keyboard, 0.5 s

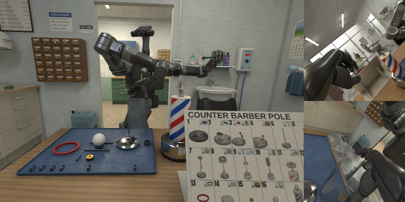R -79 174 827, -22 98 4, -72 -19 67, 96, tips 14 -28 114, 21 121 114, 4 122 116, -12 122 112, -29 118 91. L 387 -29 938, -24 71 -66, 36 69 62, 16, tips 15 -31 124, 21 -62 125, 4 -62 126, -12 -62 122, -28 -65 109. Base. Camera 397, 0 22 98, 100 -2 0

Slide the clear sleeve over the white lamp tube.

R> f13 s1 thumb 0 2 1 index 0 -1 1 middle 0 -1 1 ring 0 -1 1
